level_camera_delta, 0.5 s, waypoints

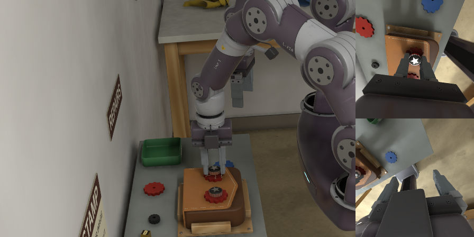R 118 683 1467, 0 100 1, 35 -1 94, 94. L 22 771 1245, 0 100 0, 100 0 -7, 30. Base. Camera 857, -4 45 89, 100 9 0

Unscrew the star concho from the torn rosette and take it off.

R500500500 L501500501500440500490 B500500500
